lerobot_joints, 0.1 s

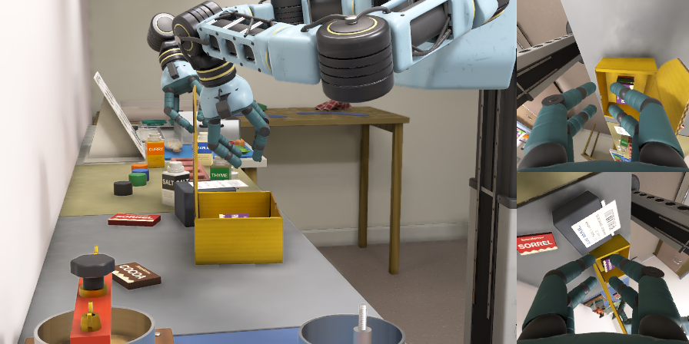R joints 87 51 -95 71 122 -91 -150, 490 -257 210, -31 45 -84, -91 11 40, 18, tips 19 -17 132, 19 17 131, -19 16 131, -19 -17 131. L joints 61 43 -64 103 95 -97 -126, 398 114 198, -32 -26 -91, 95 -12 -30, 18, tips 19 17 131, 19 -17 131, -19 -17 131, -19 17 131. Torso joints 764. Base. Camera 450 1366 385, -6 -98 -17, -100 6 0
{"right_j1.pos": 86.6, "right_j2.pos": 51.1, "right_j3.pos": -95.1, "right_j4.pos": 71.3, "right_j5.pos": 122.1, "right_j6.pos": -91.1, "right_j7.pos": -149.8, "right_grip.pos": 17, "right_thumb_x.pos": 18.5, "right_thumb_y.pos": -17.5, "right_thumb_z.pos": 131.6, "right_index_x.pos": 18.6, "right_index_y.pos": 17.2, "right_index_z.pos": 131.2, "right_middle_x.pos": -18.6, "right_middle_y.pos": 16.4, "right_middle_z.pos": 131.2, "right_ring_x.pos": -18.6, "right_ring_y.pos": -16.5, "right_ring_z.pos": 131.2, "left_j1.pos": 61.4, "left_j2.pos": 42.6, "left_j3.pos": -64.4, "left_j4.pos": 103.4, "left_j5.pos": 95.3, "left_j6.pos": -96.9, "left_j7.pos": -126.3, "left_grip.pos": 16, "left_thumb_x.pos": 18.6, "left_thumb_y.pos": 17.2, "left_thumb_z.pos": 130.9, "left_index_x.pos": 18.6, "left_index_y.pos": -16.9, "left_index_z.pos": 131.1, "left_middle_x.pos": -18.6, "left_middle_y.pos": -16.8, "left_middle_z.pos": 130.7, "left_ring_x.pos": -18.6, "left_ring_y.pos": 16.8, "left_ring_z.pos": 131.1, "t1.pos": 764.2, "forward.pos": 0.0, "left.pos": 0.0, "turn_left.pos": 0.0}

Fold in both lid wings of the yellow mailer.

{"right_j1.pos": 88.1, "right_j2.pos": 47.0, "right_j3.pos": -95.4, "right_j4.pos": 74.3, "right_j5.pos": 122.3, "right_j6.pos": -91.2, "right_j7.pos": -148.7, "right_grip.pos": 17, "right_thumb_x.pos": 18.5, "right_thumb_y.pos": -16.9, "right_thumb_z.pos": 131.7, "right_index_x.pos": 18.6, "right_index_y.pos": 17.5, "right_index_z.pos": 131.3, "right_middle_x.pos": -18.6, "right_middle_y.pos": 16.8, "right_middle_z.pos": 131.3, "right_ring_x.pos": -18.6, "right_ring_y.pos": -16.9, "right_ring_z.pos": 131.3, "left_j1.pos": 64.0, "left_j2.pos": 44.1, "left_j3.pos": -60.4, "left_j4.pos": 91.7, "left_j5.pos": 101.5, "left_j6.pos": -101.5, "left_j7.pos": -131.3, "left_grip.pos": 16, "left_thumb_x.pos": 18.6, "left_thumb_y.pos": 17.4, "left_thumb_z.pos": 131.0, "left_index_x.pos": 18.6, "left_index_y.pos": -17.5, "left_index_z.pos": 130.5, "left_middle_x.pos": -18.6, "left_middle_y.pos": -17.2, "left_middle_z.pos": 130.6, "left_ring_x.pos": -18.6, "left_ring_y.pos": 16.6, "left_ring_z.pos": 130.6, "t1.pos": 764.0, "forward.pos": -0.1, "left.pos": 0.1, "turn_left.pos": 0.0}
